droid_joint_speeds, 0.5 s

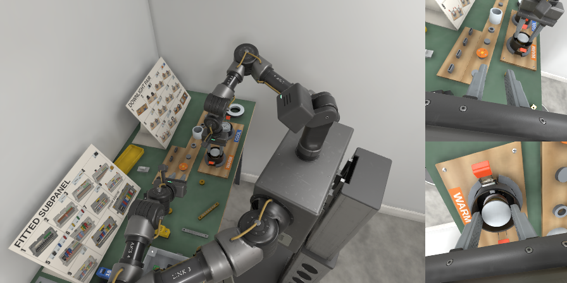R joints 107 15 -111 117 -68 7 84, 444 -108 60, 0 0 -100, 96 28 0, 47. L joints 83 63 -84 136 -35 -5 -90, 449 145 160, 30 -78 -54, -93 -36 0, 30. Torso joints 707. Base. Camera 5 557 1024, 37 -55 -75, -84 -54 -2

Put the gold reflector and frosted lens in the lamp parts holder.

[-0.03, -0.01, -0.01, -0.01, 0.01, -0.03, -0.01, 0.57, 0.00, 0.00, 0.00, 0.00, 0.00, 0.00, 0.00, 0.73, 0.000, 0.000, 0.000, 0.000]
